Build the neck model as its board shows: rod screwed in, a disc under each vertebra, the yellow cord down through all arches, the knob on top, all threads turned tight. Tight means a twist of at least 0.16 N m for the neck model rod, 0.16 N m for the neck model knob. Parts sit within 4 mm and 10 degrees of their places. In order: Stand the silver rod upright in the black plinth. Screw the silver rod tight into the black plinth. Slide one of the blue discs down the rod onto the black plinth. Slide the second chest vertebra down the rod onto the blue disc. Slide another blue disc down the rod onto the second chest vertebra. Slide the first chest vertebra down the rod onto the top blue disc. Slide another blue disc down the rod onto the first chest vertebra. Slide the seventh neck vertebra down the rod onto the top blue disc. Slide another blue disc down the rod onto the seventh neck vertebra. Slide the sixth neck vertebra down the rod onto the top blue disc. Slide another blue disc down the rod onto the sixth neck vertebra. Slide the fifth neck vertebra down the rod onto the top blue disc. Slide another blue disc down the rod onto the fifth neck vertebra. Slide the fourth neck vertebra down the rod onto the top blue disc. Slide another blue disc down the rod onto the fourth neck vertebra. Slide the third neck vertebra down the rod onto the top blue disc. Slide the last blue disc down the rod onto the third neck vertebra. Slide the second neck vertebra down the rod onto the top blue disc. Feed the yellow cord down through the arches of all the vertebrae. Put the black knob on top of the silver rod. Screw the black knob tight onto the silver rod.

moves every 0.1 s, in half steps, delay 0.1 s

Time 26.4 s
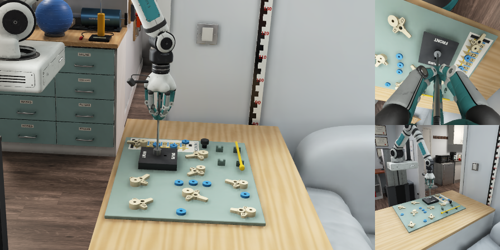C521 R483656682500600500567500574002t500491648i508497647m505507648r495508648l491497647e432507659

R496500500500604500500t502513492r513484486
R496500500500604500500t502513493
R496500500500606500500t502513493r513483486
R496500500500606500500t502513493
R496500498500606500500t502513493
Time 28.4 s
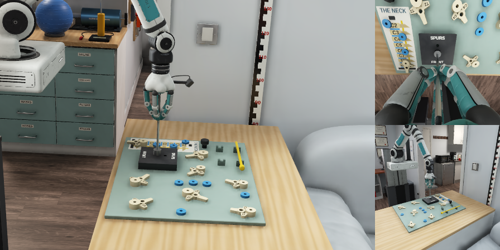C521 R483656682500600499420500439002t500491648i509497647m506508648r495508648l491497647e432507659

Rt502513493
Rt502513493
Rt502513493
Rt502513492m487486488
R498498498t502513492
Rt502513492l513501492
Rt500512492i485509489m489486489r511482486
Ri486509489l512502492
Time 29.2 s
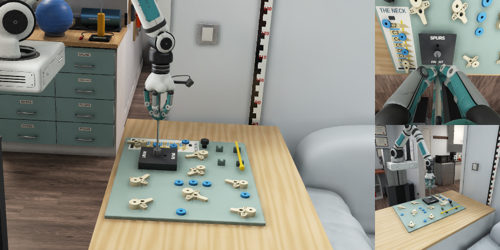C521 R483656682500600499420500439002t500491648i509497647m506508648r495508648l491497647e432507659

Rt500508495i491507493m494490493r506488491l507502495
R496500500500496500500t500501499i500502499m499498499r500497498l500502499
R496500500502494500500t500498500i503501500m501500500r497501500l497501500
R496500500502490500500t500498500i503501500m501501500l497501501
R496500498500482500500t500498500i503501500r498501500l496501501
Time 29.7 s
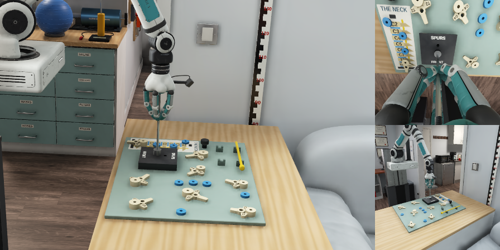C521 R483656682500600500423500436007t500489647i512498647m507509649r493509648l489498647e432507659

R496500498500460500500t500498500i503500500m500501499r499501500l497500500
R496498498500436500500t500496500i504499500m501503499r498503500l495499500
R498496498500416500500t500495500i505498500m502504499r498503499l495499500
R498494498500404500500t500497500i503499500m502503499r498501499l497500500
R498494498500398500500t500499499i501499500m501501499r499500499l499500500
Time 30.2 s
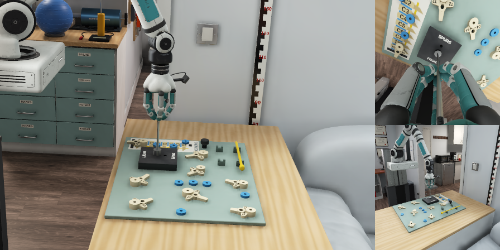C521 R482656682500600500475500403015t500484647i517497647m509512647r490512647l483497647e432507659

R498492498500396502500i499500500l501500500
R498488498500396502500t500501500i498500500m499499500r501500500l502499500
R500486498500396500500t500501500i498500500r501500500
R498486498500396500500l502499499
R498484498500396500500i499499500
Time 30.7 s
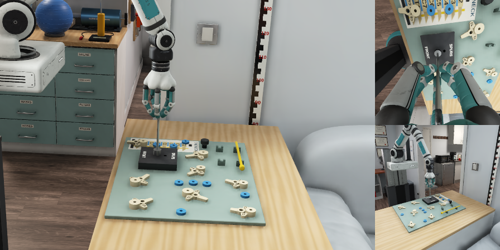C521 R482654682500600499558499419014t500485647i515497647m509512647r491512647l485496647e431506659

R498482498502396500500i499499500
R498482496500396500500
R498480496500396500500i499500500r501500500l501500500
R498480498500396502500
R498478498500396500500
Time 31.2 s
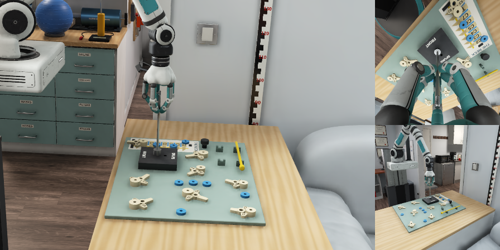C521 R482649682500600500599500512013t500485647i514496647m508512647r491512647l486496646e428503657

R498478498500396500500
R496478498500396500500
R498480500500396500500
R498480498500396500500
R498482498500396500500
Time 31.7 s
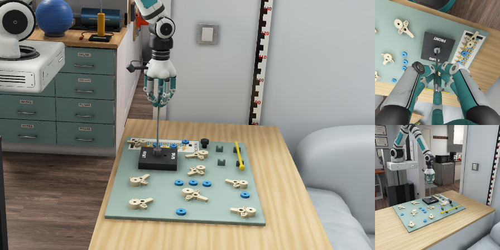C521 R482643682500600500547500589013t500485647i514496647m508512647r492512647l487496646e425500655

R498482498500396500500
R498482498500396500500
R498484498500396500500
R498488498500396500500
R498490498500396500500
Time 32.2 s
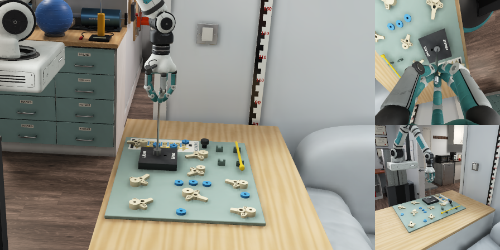C521 R482640682500600500462500593013t500485647i514496647m508512647r492512647l487496646e423499655

R498490498500396500500
R498492498500396500500
R498494498500396500500
R498496498500398500500
R498498498500410500500
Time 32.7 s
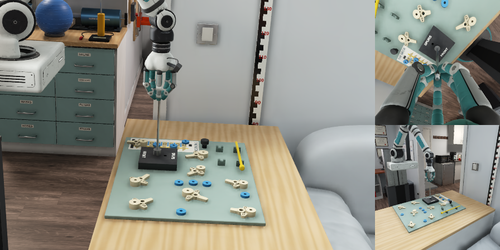C521 R482638682500600500401500512013t500485647i514496647m508512647r492512647l487496646e422498654

R498498498500426500500
R498498498500456500500
hold
hold
Rt500501500i498500500m499499500r501499500l501500500
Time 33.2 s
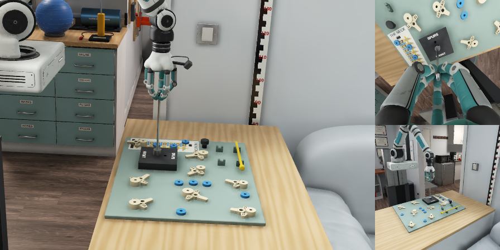C521 R482638682500600499403500477013t500486647i514496647m508512647r492512647l487496646e422498654

Rt500505500i495501500m497496500r503496500l504501500
Ri494502500l505501500
Rt500505500i498501499m497495500r503495500l505501500
Rt500501500m496494501r504494500l506502500
Rm495494501r505493501l507502501
Rt500504498i496501498m496496497r505493500l509503500
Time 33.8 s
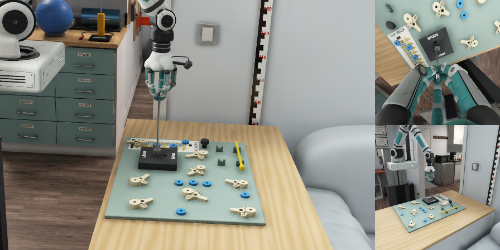C521 R482638682500600499403500477006t500488648i512496647m507508651r494509650l490496649e422498654

Rt500508496i490503495m492491491r506491492l510503493
Rt500512493i484505491m489487486r510487486l515506487
Rt500512493m489487488
Rt500509495i488504493m492489492r506491492l510504492
R498494498502514500500t500510495i486504492m491487491r507489492l511504492
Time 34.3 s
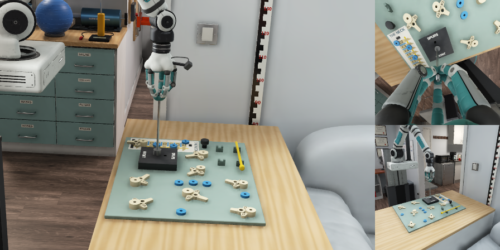C521 R482639682500600499403500477003t500490647i510497647m506508648r495507647l492497647e422498654

R498494498502532500500t500511494i485504491m490486489r508488491l513504491
R498496498500554500500t500512493i484505490m489484488r508487490l514504490
R498496498500572500500t500509495i488504493m492488492r505491494l510502494
R498496498500588498500i488505493
R496496498500598498500l509501495
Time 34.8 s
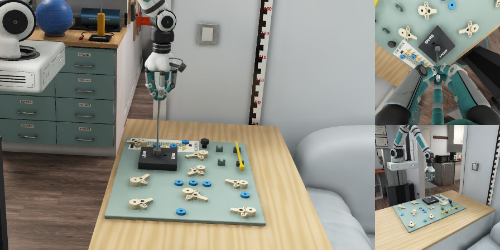C521 R483639682500600500405500531003t500490647i510497646m507507648r496508647l492498647e422498654

R496496500500604500500t500510494i487505492m490487490r506490493l511501494
R496496498500606500500t500512493i485506491m489486489r506489493l512502493
R496496498500606500500t500513492i484507489m488485488r507488491l514502491
R496496500500604500500
R496496500500604500500l514502492
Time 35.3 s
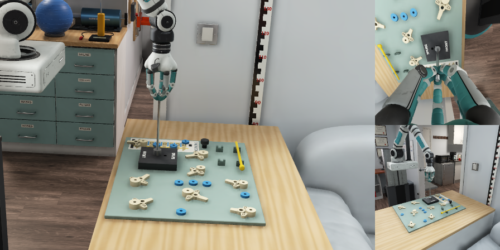C521 R483639682500600499472501596002t500490647i509497646m506507648r495507647l491497647e422498654

R496496500500606500500i484507489m489485488r507488492
R496496500502606500500
R496496500502606500500
R496496500500606500500t500514491i485508489r508489492
R496496500500604500500
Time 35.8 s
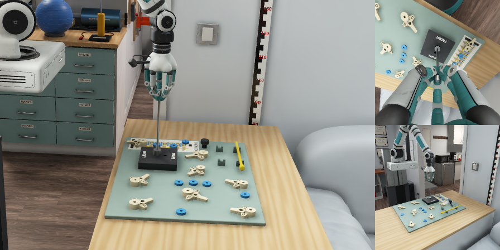C521 R483639682500600500557500582002t500490647i509497646m505507647r495507647l491497647e422498654

R496496500500604500500
R496494500500606500500
R498494500500606500500
R498496500500606498500
R496496500502604498500
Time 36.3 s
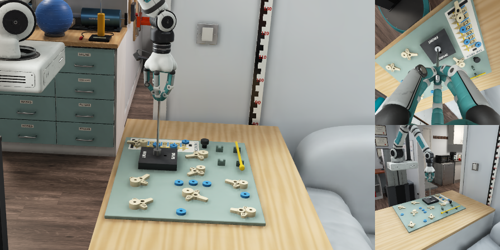C521 R483639682500600499600500499002t500491646i509498646m505508648r495508647l491498647e422499654

R496494500502604500500t499514492m490484488l514500492
R498494500500606500500
R498496500500606500500
R498496500500606498500t499513492r507487492
R498494500500606498500t499513492
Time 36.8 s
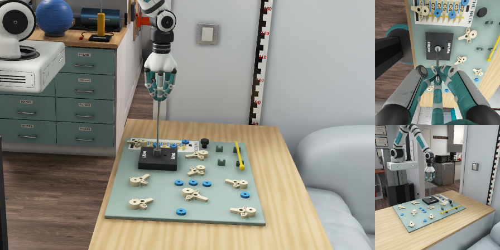C521 R482639682500600499547499411003t500492646i509498646m506508648r495508648l491498647e422499654

R498494500502604500500t499513491i484507489
R498496500502604500500
R498496500500606500500
R496494500500606498500t499513492m489483487l513501493
R496496500500596498500t499513492
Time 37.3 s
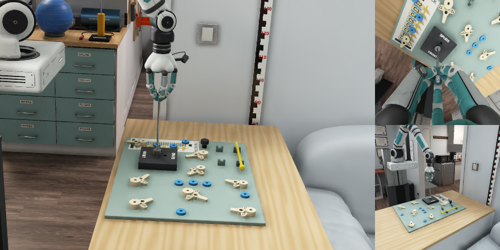C521 R483639682500600500461499408003t500492646i509498646m506508648r495508648l491498647e422499654

R498496500500582500500t499513492l512501493
R498494500500556500500t499513491i483508488r507488492
R496496498500526500500t499513491
Rt499513492
Rt499513492
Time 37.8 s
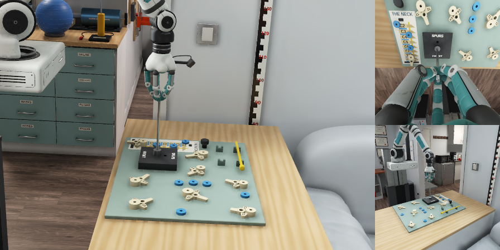C521 R483639682500600499420499440003t500491646i509498646m506508648r495508648l491498647e422499654

Rt499513492
R498498498500500500500t499513492
Rt499513492
Rt499513492
Rt499513492
R498498498t499513492
Rt499513492
Rt499513492
Ri484508488m488483487r508488492l511501493
Rt500509494i489506492m490488491r506491494l507501495
R496496498500496500500t500502499i498502498m496496498r502497499l501500499
R496494500502492500500t500499500i503500500m499500500r500501500l498500500
R496494500502490498500t500498500i503500500l497500500
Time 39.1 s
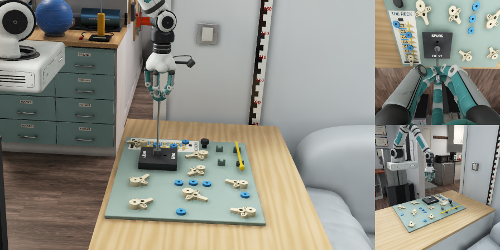C521 R483639682499600499421499438004t500490646i510498646m506509648r495509648l490498647e422499654

R496496498500484498500t500498499i503500500m500500499r499501499l497500500
R498498498500462500500m500500499r498501499l497499500
R498498500500440500500t500497500i504499500m502502499r497503500l496499501
R500498498500418500500i503499500m502503499l497499500
R498498498500404500500t500499500i501500500
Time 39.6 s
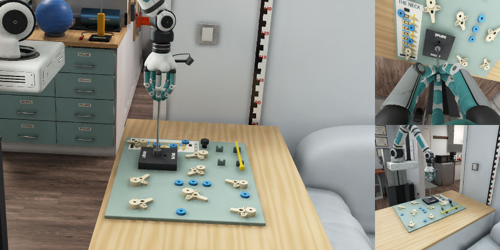C521 R482639682500600499448500415010t500487646i515497646m508511648r493511647l486497647e422498654

R498498498500398500500i499500500
R498498498500396500500r499501499l499499500
R498498496500396502500t500499500i499499500m500500499r499500499l500499500
R498498496500396502500m500499499
R498498498502396500500r500499500l501500500
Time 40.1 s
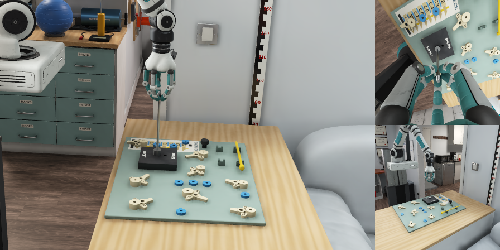C521 R482639682500600499540499408013t500486646i515497646m509512647r491512647l485496647e422499654

R498498498502396500500m500499500l501500500
R498496498500396500500i499499501l502500500
R498498498500396500500l501500500
R498498498500396500500i499500500
R498498498500396500500
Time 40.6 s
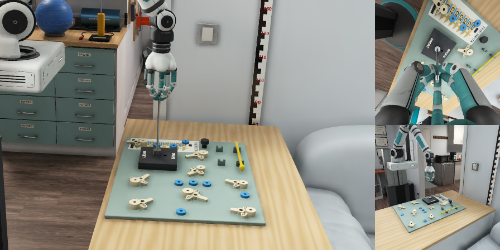C521 R482639682500600500598500481013t500485646i514495647m509511647r492512647l486496647e422498654

R498498498500396500500
R498498498500396500500
R498498498500396500500
R498498498500396500500
R498498498500396500500
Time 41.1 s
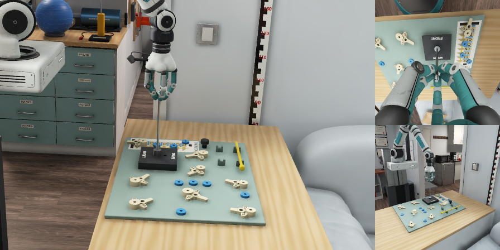C521 R483639682500600500571500570013t500485646i513496646m509511647r492512647l486496647e422498654

R498498498500396500500
R498498498500396500500
R498498498500396500500
R498498498500396500500
R496498498500396500500
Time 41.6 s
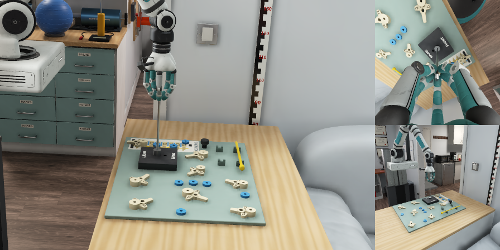C521 R483639682500600500492500600013t500485646i513496646m509511647r492512647l486496647e422498654

R496498498500396500500
R498498498500396500500
R498498498500396500500
R498498496500396500500
R498498496500396500500
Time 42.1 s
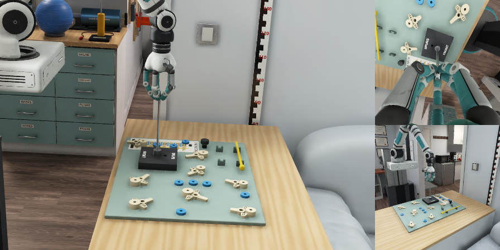C521 R482639682500600500409500541013t500485646i513496646m509511647r492512647l486496647e422498654

R498498498500408500500
R498498498500426500500
R498498498500454500500
hold
R498498498502496500500
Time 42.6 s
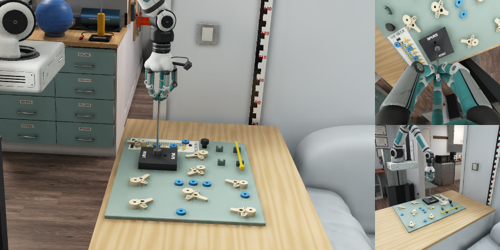C521 R483639682500600499402500479013t500485646i513496646m509511647r492512647l486496647e422499654

hold
hold
Ri499500500m499499500r501499500l502500500
Rt500503501i496501500m497496500r503496500l505501500
Rt500504501r503495500
Rt500504500i495502500m496495499r503495499l506502499
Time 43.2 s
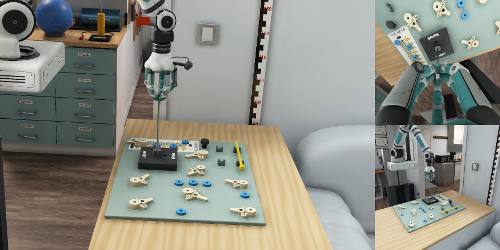C521 R483639682500600500403500477010t500486647i512496647m508510647r493510647l488496647e422498654

Rt500506500i500500499m499499499r505493501l507503501
Rt500506499i500500499l508503501
R498498498500502500500t500507499
R498498498500514500500t500504497i493502497m496494497r505493495l508503495
R496498498500530500500t500507495i488504494m492489493r508488491l512504491
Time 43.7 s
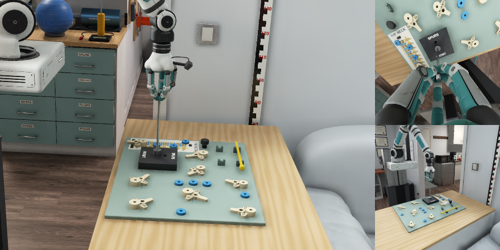C521 R483638682500600500402500479005t500490648i513496647m508510647r495508651l492497651e422498654

R496498496500552500500t500508494i486505493m491487492r509486489l514505489
R498498496500570500500m492489493r508487491
R498496498500586500500t500509495i488506493l513504491
R498496498500598500500m492491493l513503492
R496498498500604500500i488508492m490490492r507486491l514502492
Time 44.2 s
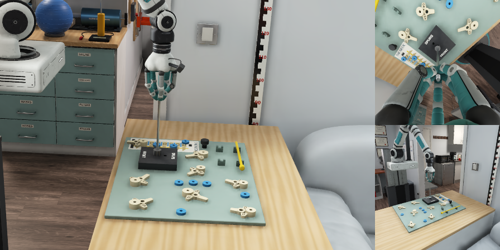C521 R483639682500600500408500538003t500490647i510495647m508507647r497507649l492498648e422499654

R496498498498606500500t500510494i487509491m489489491r508485490l515503491
R496496498498606500500t500512493i485510490m488488490r509483488l518504490
R496496498500606500500l518504489
R494496498500606500500
R494496498500604500500l518503489
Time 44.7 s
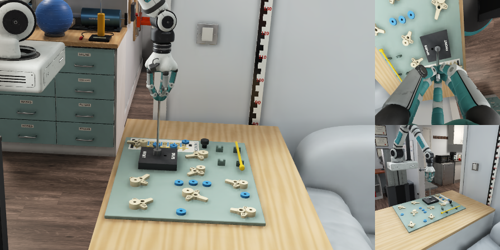C521 R483639682500600500481500598002t500490647i510495647m507507647r496507649l492498649e422499654

R494498498500604500500
R494498500500606500500
R494496500500606500500
R494496500500606500500
R494498500500606500500i486511490l518502490
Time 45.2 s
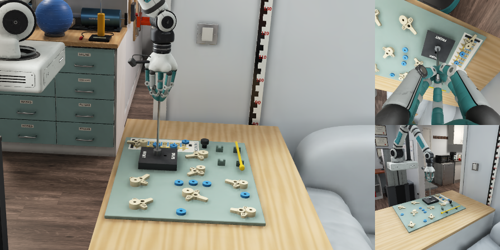C521 R483639682500600500571500571002t500490647i509495647m506507647r496507649l492498649e422498654

R496496502500606500500
R496496502500606500500r510482487l518501489
R496498502502606500500
R496498502502604500500
R498496502500604500500
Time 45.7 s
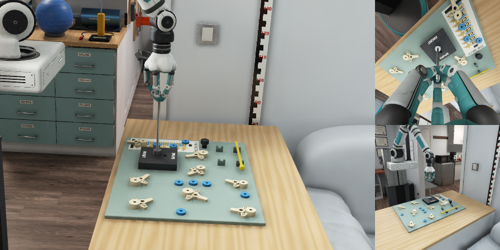C521 R483639682500600500598500480002t500491647i509497646m505508647r494507649l492497649e422499654

R498496502500606500500
R498496502500606498500i486507491m491486490r513482487l517502490
R498496500500606498500
R498496500502606498500
R498496500502606498500i486507490m491485489r513482486l518503489
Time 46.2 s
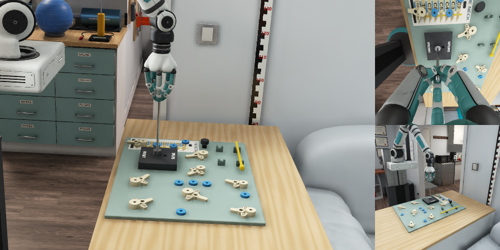C521 R482639682500600499538499408002t500491647i510498647m505508647r495507650l492497649e422499654

R498496500500606500500
R498496500500604500500
R500496500500604498500i485507489l517503490
R498496500500598498500
R498496500502584498500
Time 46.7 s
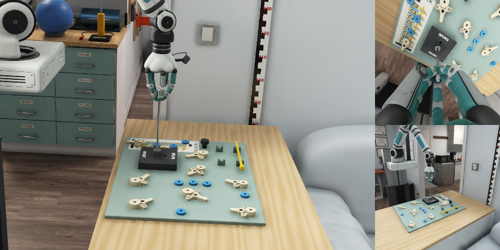C521 R482639682500600499445499416002t500491647i510497646m506508647r495507649l492497649e422499654

R500496500502560498500
R500496500500530500500r512483487l516502491
Rt500509495i489506493m492489492r509487490l512502493
Rt500510494i487506492m491488491r510486489l513502493
R498496498t500511494i486507491m490487490r511484488l514502492
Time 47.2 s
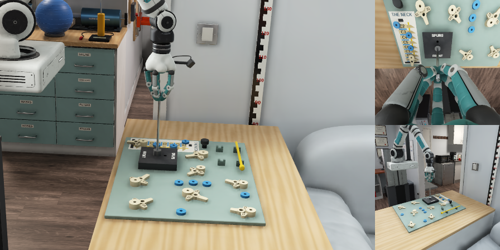C521 R482639682500600500419499441002t500491647i510497646m506508647r495507649l492497649e422499654

Rt500506497i492504495m495492495r506491494l508501496
R498496498500496498500t500501500i499500500m500499500r501499500l501500500
R498496498500492500500t500499500i501500500m501500500r500501499l499500499
R498498498500488500500m501500500r499501499l499500499
R498498498500476500500t500499499i501500499m500500499
R498498498500456500500t500499499m500501499r499501499l499499499
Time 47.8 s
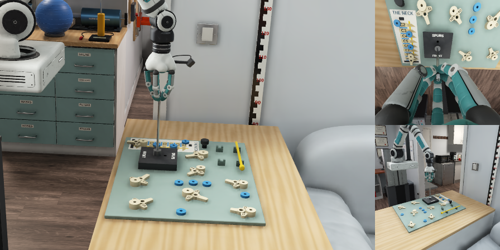C521 R482639682500600499424500435006t500489648i512496647m507510648r494509649l490497649e422499654

R498498498502432500500t500496499i504499499m502503499r497503499l496498499
R498498498502412500500t500497500m503503499r498503499
R498498498500400500500i502499500m503503499
R498498498500396500500i500500501m501501500r498502500l497499500
R498498498500396500500i498500501m499499501r499501500l499500500
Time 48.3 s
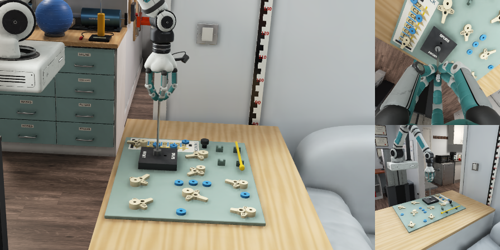C521 R483639682500600500488500401014t500485647i515495646m510513646r492512648l487495647e422499654

R498498496500396500500m499499500r500500499l500500499
R498498498500396500500
R498498498500396500500
R498498498500396500500
R498498498500396500500
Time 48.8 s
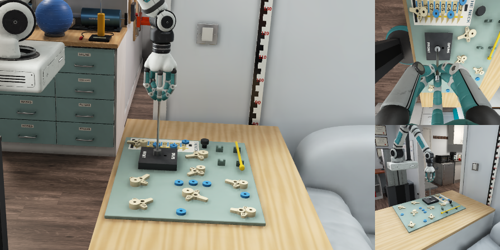C521 R483639682500600499575499433013t500485647i514496647m509512646r492512647l486495646e422499654

R498498498500396500500
R498498498500396502500
R498498498500396502500
R498498498500396500500
R496498496500396500500
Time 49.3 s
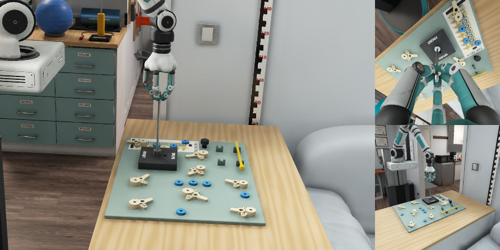C521 R483639682500600500597500524013t500485647i513496647m509512646r492512647l486495646e422499654

R496498498500396500500
R498498498500396500500
R498498498500396500500
R498498498500396500500
R498498498500396500500
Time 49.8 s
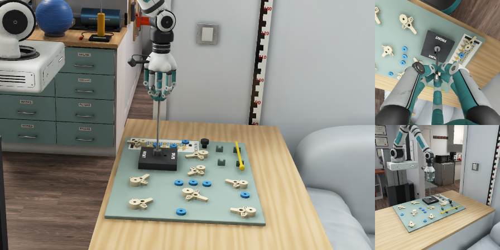C521 R482639682500600499544500590013t500485647i513496647m509512646r492512647l486495646e422499654

R498498498500394500500
R498498498500394500500
R498498498500396500500
R498498498500396500500
R498498498500396500500
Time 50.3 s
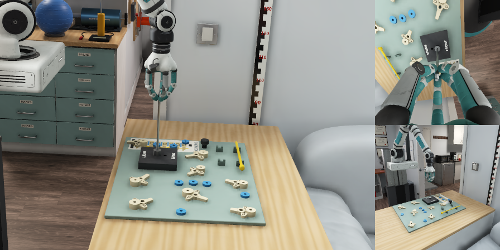C521 R482639682500600500442500582013t500485647i513496647m509512646r492512647l486495646e422499654

R498498498500396500500
R498498496500396500500
R498498496500400500500
R498498498500412500500
R498498498500432500500
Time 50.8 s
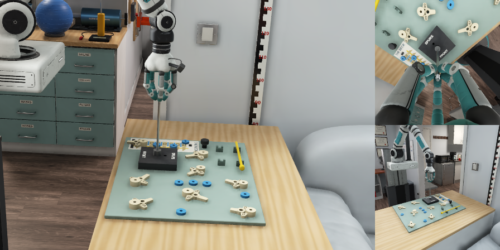C521 R483639682500600500400500509013t500485647i513496647m509512646r492512647l486495646e422499654

R498498498500462500500
hold
hold
Rt500501499i499500499
Rt500505499i496501499m498497500r502497500l503501500
Rt500506500i495502500r503496500l504502500
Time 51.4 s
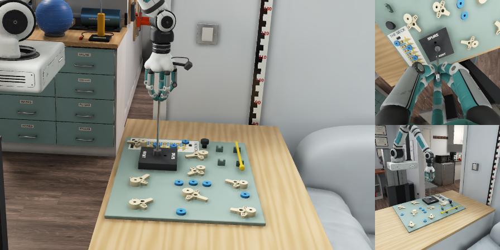C521 R483639682500600500403500477013t500486647i513496647m509512646r492512647l486495646e422499654

Rm497496500r503496500l504502500
Rt500505500i501500500m497496500r503495500l505502500
Rt500501499i501500499m497496500r504494501l506502499
Rm499499499r505493501l508502501
Rt500505498i495501498m497496497r505492498l509502499
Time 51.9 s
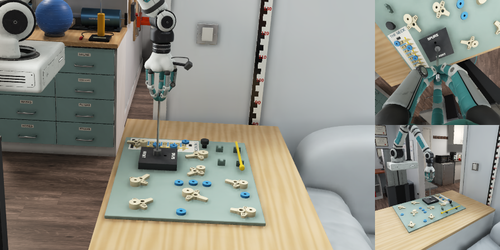C521 R483639682500600500403500478006t500489648i512496647m507509648r495509650l489497648e422499654

Rt500510495i489503494m494491493r506490490l511503492
R498498498t500513493i484505491m490487490r509487486l514504487
Rt500511494i487504493m491490492r507489489l511503490
R498496498500510500500t500510495i488504494m492490493l510503493
R498496498500526500500r507490492l510503494
